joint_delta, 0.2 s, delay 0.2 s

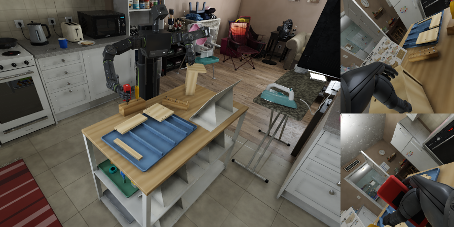R joints 86 71 -124 65 73 41 117, 619 -499 977, 67 74 1, 74 -67 0, 68, tips 13 -1 104, 17 79 106, 4 79 105, -11 80 102, -23 80 90. L joints 115 42 -101 120 75 -69 68, 489 79 1065, 1 0 -100, -96 27 -1, 70, tips 13 2 104, 18 -80 105, 4 -81 105, -11 -81 102, -24 -82 89. Torso joints 691. Base. Camera 1744 -946 1646, -67 47 -57, 53 84 7

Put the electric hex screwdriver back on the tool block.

R489480506444385545614501t500500500i500500500m500500500r500501500l500500500 L502500501499503499498499t501501500i500500500m500500500r500499500l500500500 T498 B500500500
